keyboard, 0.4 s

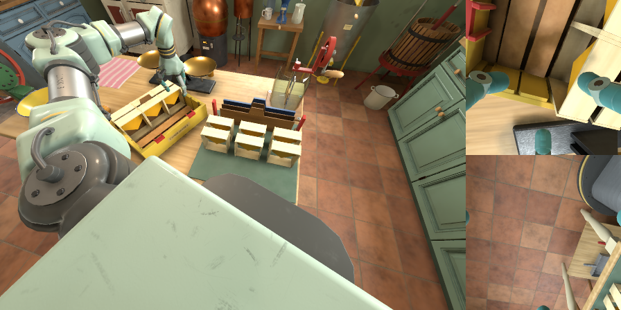R 531 264 -88, 0 100 0, -85 0 53, 142, tips 0 -82 147, 71 41 147, -71 41 147. L -250 452 623, -6 100 6, -98 -5 -19, 73, tips 0 45 146, 39 -22 147, -38 -22 146. Base. Head 32 59. Camera 1401, 0 86 51, 100 0 0

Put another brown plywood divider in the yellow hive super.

L> d90 r5 s30 k1 e14
